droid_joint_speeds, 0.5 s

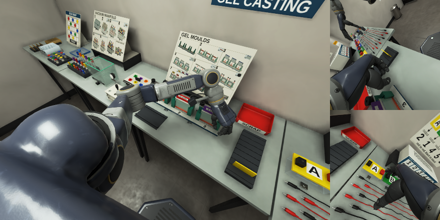R joints 80 66 -63 111 62 -87 17, 452 -360 203, 0 0 -100, 100 0 0, 96, tips 15 -12 123, 21 106 124, 4 106 125, -13 107 122, -28 104 102. L joints 31 69 -74 77 99 -80 -71, 491 52 121, 10 -6 -99, 33 94 -2, 16, tips 15 -31 124, 23 -62 125, 6 -62 125, -10 -40 66, -22 -39 59. Torso joints 557. Base. Head 37 49. Camera 96 46 616, 52 40 -75, 60 -80 0

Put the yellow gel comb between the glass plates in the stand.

[0.01, -0.01, -0.01, 0.00, -0.01, 0.01, 0.00, 0.00, 0.000, 0.000, 0.000, 0.000, 0.000, 0.000, 0.000, 0.000, 0.000, 0.000, 0.000, 0.000, 0.000, 0.000, 0.000, -0.66, 0.09, -0.01, -0.54, 0.17, -0.40, -0.98, 0.84, 0.000, 0.000, 0.000, 0.000, 0.000, 0.000, 0.000, 0.000, 0.000, 0.000, 0.000, 0.000, 0.000, 0.000, 0.000, 0.004, 0.000, 0.000, 0.000, 0.00, 0.00]
